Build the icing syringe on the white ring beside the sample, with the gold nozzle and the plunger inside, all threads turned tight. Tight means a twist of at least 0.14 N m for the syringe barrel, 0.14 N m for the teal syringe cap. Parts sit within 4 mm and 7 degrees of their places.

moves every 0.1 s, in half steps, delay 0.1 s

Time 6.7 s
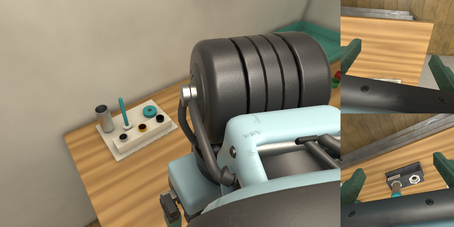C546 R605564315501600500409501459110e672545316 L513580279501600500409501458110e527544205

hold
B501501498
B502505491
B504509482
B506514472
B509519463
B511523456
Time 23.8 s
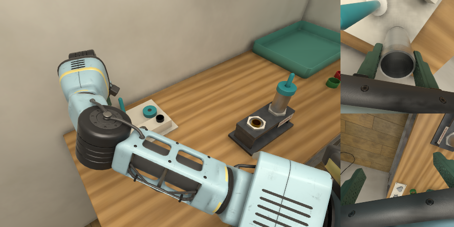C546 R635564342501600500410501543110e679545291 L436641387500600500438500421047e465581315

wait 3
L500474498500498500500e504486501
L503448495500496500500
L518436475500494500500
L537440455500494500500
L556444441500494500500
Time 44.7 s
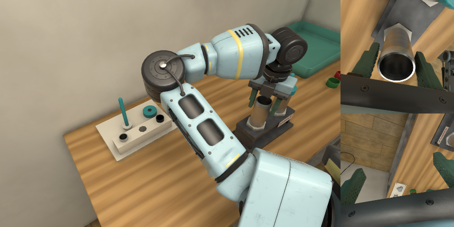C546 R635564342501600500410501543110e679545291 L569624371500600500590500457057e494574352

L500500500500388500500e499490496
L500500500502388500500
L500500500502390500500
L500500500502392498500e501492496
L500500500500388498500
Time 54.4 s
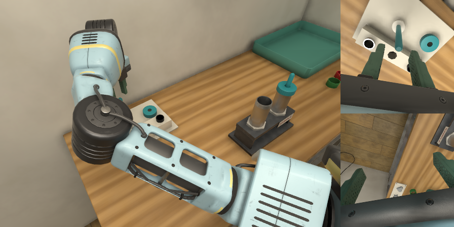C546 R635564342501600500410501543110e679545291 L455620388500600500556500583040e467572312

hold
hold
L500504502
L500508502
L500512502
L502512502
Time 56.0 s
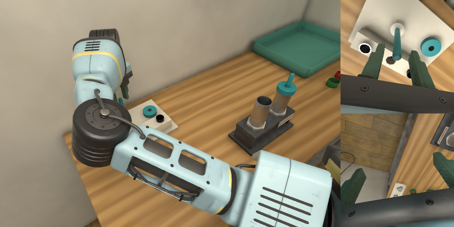C546 R635564342501600500410501543110e679545291 L455627388500600500556500583040e466574312

L500510500
L500510500
L500510500
L498510500
L498510500
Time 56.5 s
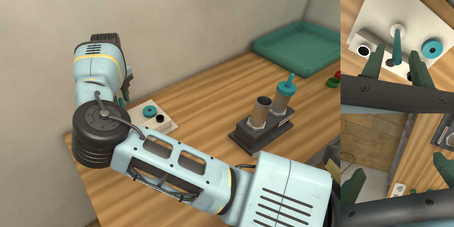C546 R635564342501600500410501543110e679545291 L455630388500600500556500583040e466575312

L500510500
L500510500
L500510500
L500508502
hold
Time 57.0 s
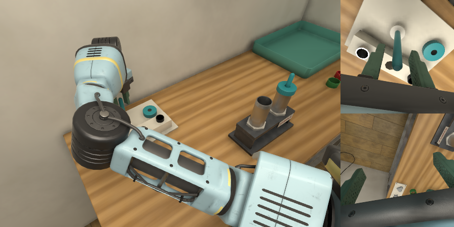C546 R635564342501600500410501543110e679545291 L455632388500600500556500583040e466576312

L500500500
L500500500500500500460
hold
L500500500
hold
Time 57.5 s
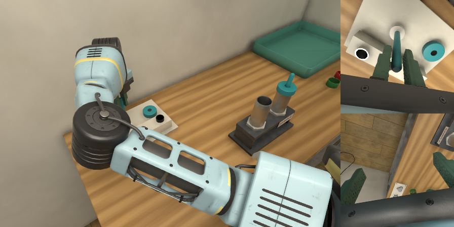C546 R635564342501600500410501543110e679545291 L455632388500600500556500583013e466576312

hold
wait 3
L509470498500492500500
L519440496500482500500
L541422493500472500500e514462491
L563420491500466500500
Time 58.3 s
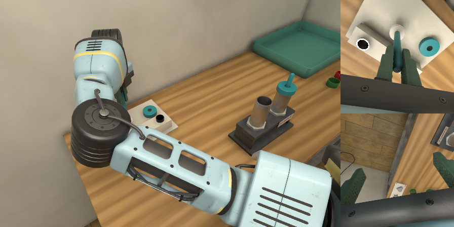C546 R635564342501600500410501543110e679545291 L461620387500600500542500591013e467572311

L578424490500462500500
L587434488500462500500
L593442488500462500500
L595446486500464500500e526450491
L597450487500464498500e532448493
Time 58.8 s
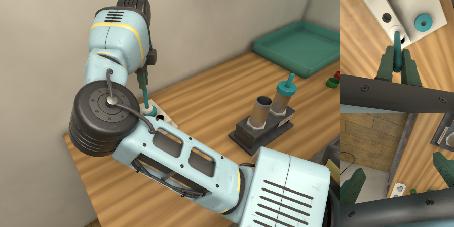C546 R635563342501600500410501543110e679545291 L485603384499600500509500600013e473559308

L601454485500462498500e536448494
L601460485500462498500e539450498
L603460488500462498500e532460503
L603464488500462498500e526474512
L605466486500462500500e522484519
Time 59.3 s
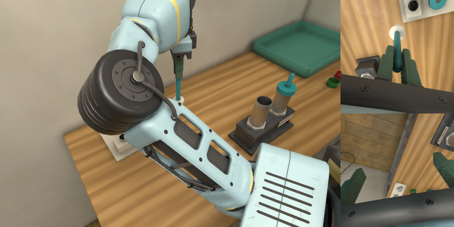C546 R635563342501600500410501543110e679545291 L509593380500600500477500597013e482547308

L605468486500462500500e521488525
L603470486500462498500e527484526
L603472486500464498500e530484531
L607474487502462498500e533486538
L607476487502462498500e536486541
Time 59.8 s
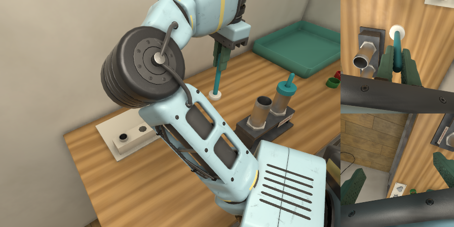C546 R635563342501600500410501543110e679545291 L538585376499600500445499584013e491543316

L607480487500462498500e542486542
L607484487500462498500e550486544
L603488486500464498500e550488542
L584498490500470498500e541492536
L561506493500476498500e528498529
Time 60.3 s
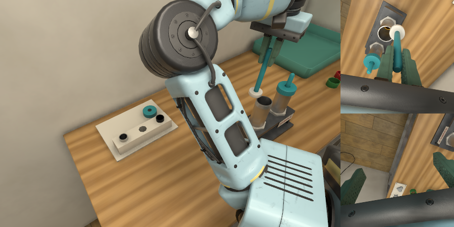C546 R635563342501600500410501543110e679545291 L565582372499600500421499562013e503539327

L531506497500486498500
hold
L500500500
hold
L500502502
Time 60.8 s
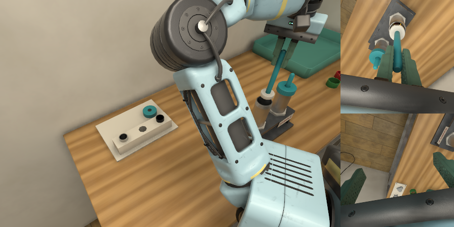C546 R635564342501600500410501543110e679545291 L569583371500600500418500557013e505539329

L500512502e493512513
L500524502e487524524
L500530502e487524524
L500530502e487522520
L500534500e487524522
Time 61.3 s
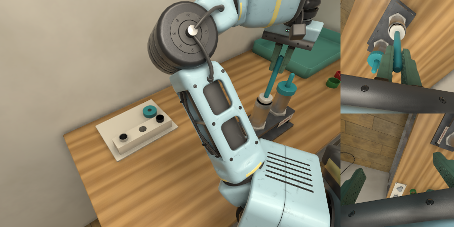C546 R635564342501600500410501543110e679545291 L569588371500600500418500557013e502544333

L500544500
L502558502
L502570502
L500572502
L500570502
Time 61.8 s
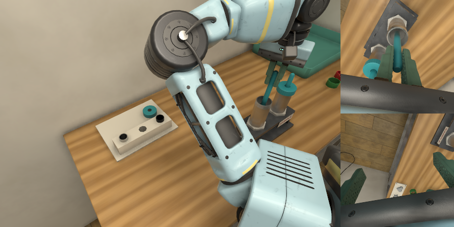C546 R635564342501600500410501543110e679545291 L569603371500600500418500557013e500549337

L500560502
L500548502
L502536502
L502528502
L500522502
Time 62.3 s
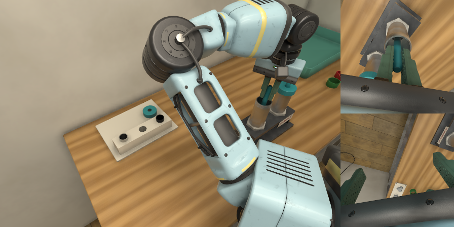C546 R635563342501600500410501543110e679545291 L569612371499600500418500557013e499551339

L500516502
L500514502
hold
hold
L500500502
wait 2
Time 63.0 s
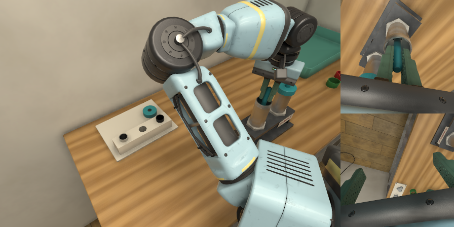C546 R635564342501600500410501543110e679545291 L569612371500600500418500557013e499552339

hold
L502502500500500500517
hold
hold
hold
hold
